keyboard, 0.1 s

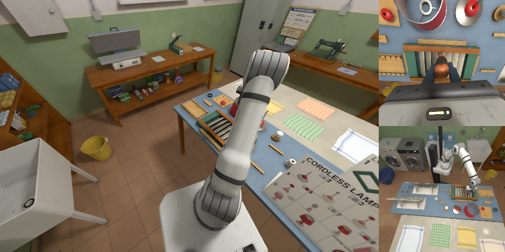R 349 534 665, 1 100 0, 68 0 -73, 31. Base. Camera 772, 0 75 66, 100 0 0

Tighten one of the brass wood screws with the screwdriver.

> f3 e3 x30
